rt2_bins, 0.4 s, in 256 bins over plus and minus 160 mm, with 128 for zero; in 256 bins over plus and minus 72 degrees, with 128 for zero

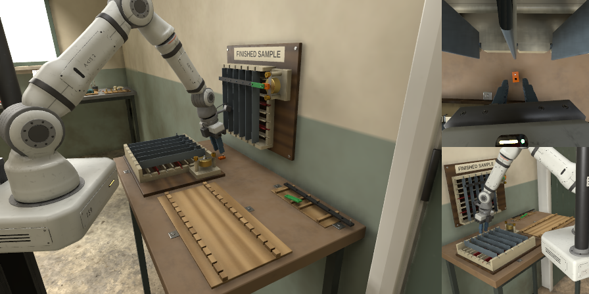R 496 414 36, 23 15 -96, 54 -84 0, 30. Base. Camera 493 -622 423, 1 94 -34, 100 -2 -3

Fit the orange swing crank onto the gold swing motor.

0 131 129 119 128 128 128 185 128 128 128
